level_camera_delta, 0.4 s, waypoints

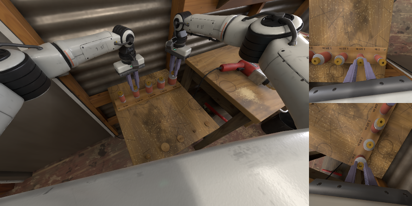R 117 415 524, 0 100 0, -68 0 73, 25. L -112 425 408, 0 100 0, -80 0 -60, 24. Base. Head -12 55. Camera 1276, 0 82 58, 100 0 0

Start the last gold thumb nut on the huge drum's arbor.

R500504500500500500490 L500501500500499500490 B499500500 E499500
